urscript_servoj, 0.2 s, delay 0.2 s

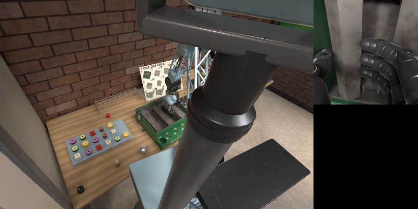R joints 24 41 3 119 -29 18 -96, 586 -236 93, 2 -13 -99, -20 97 -13, 49, tips 0 -74 180, 30 -1 168, 0 -2 168, -30 -2 168. Torso joints 594. Base. Camera -126 310 947, 63 -37 -68, -43 -90 9
servoj([0.4185, 0.7084, 0.0601, 2.0811, -0.4974, 0.3206, -1.6762])
rq_move(173)
set_thumb([0.000, -0.074, 0.180])
set_index([0.030, -0.001, 0.168])
set_middle([0.000, -0.002, 0.168])
set_ring([-0.030, -0.002, 0.168])
set_torso([0.594])
set_base([0.000, 0.000, 0.0000])

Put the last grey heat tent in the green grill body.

servoj([0.4040, 0.7243, 0.0448, 2.0821, -0.5086, 0.3002, -1.6596])
rq_move(198)
set_thumb([0.000, -0.050, 0.183])
set_index([0.030, -0.012, 0.162])
set_middle([0.000, -0.012, 0.162])
set_ring([-0.030, -0.012, 0.161])
set_base([0.000, 0.000, 0.0004])
